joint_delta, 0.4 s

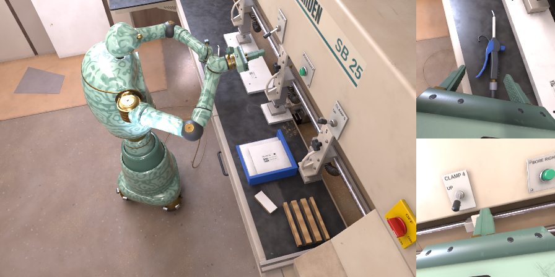R joints 95 44 -64 104 29 -72 -93, 653 -237 1423, 99 -3 17, -3 -100 0, 0. L joints 79 29 -83 94 103 -143 -2, 535 231 995, 25 52 -82, 89 -45 0, 85. Torso joints 372. Base. Camera 207 -1275 2379, 10 57 -82, 97 -23 -4

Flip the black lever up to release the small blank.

R495386481426446486523500 L501499499500501499502500 B500500500
